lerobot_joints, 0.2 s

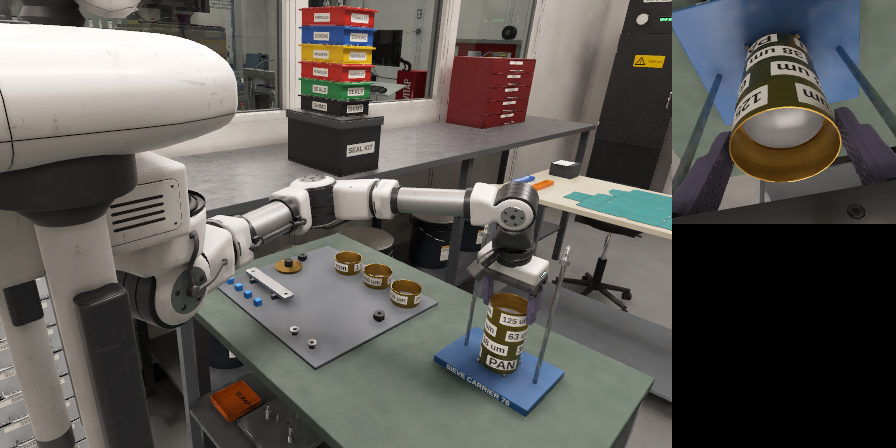R joints -16 91 82 90 103 92 112, 785 -269 991, 26 -2 -96, 8 100 0, 76. Torso joints 667. Base. Camera 8 -515 1440, 69 62 -37, 68 -73 4
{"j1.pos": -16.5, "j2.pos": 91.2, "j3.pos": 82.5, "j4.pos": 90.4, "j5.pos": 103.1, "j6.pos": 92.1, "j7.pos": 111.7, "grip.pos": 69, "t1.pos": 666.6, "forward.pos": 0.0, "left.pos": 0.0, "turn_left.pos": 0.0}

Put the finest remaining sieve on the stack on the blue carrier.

{"j1.pos": -16.5, "j2.pos": 91.0, "j3.pos": 82.7, "j4.pos": 90.4, "j5.pos": 103.2, "j6.pos": 92.0, "j7.pos": 111.7, "grip.pos": 83, "t1.pos": 666.5, "forward.pos": 0.0, "left.pos": 0.0, "turn_left.pos": 0.0}
